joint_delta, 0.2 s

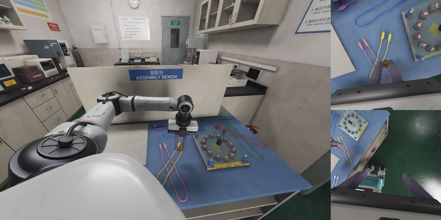R joints 150 32 -101 85 -40 115 -120, 335 -163 525, 0 0 -100, 0 -100 0, 128. L joints 63 67 -67 111 -99 92 90, 411 336 104, -1 0 -100, 74 -67 0, 26. Torso joints 405. Base. Head 54 32. Camera 123 72 576, 50 68 -53, 81 -59 0

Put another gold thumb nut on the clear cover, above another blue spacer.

R500501500501500499501500 L527391489436472524586474 B500500500
